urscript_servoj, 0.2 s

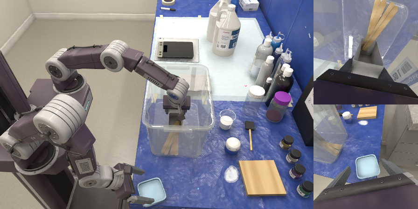R joints 21 42 143 141 43 -4, 433 -207 892, 60 24 -77, 37 -93 0, 110. L joints -18 62 56 -24 71 118, 543 142 934, 0 41 -91, -100 0 0, 66. Torso joints 688. Camera 519 -624 1779, -6 69 -72, 100 6 -2
servoj([0.3617, 0.7292, 2.4882, 2.4566, 0.7580, -0.0769]) # right
rq_move(0) # right
servoj([-0.3061, 1.0763, 0.9826, -0.4259, 1.2479, 2.0520]) # left
rq_move(103) # left
set_torso([0.688])

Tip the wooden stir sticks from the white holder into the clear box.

servoj([0.3620, 0.7296, 2.4884, 2.4557, 0.7591, -0.0768]) # right
servoj([-0.3429, 1.1363, 0.9254, -0.5690, 1.3413, 2.1161]) # left
rq_move(135) # left
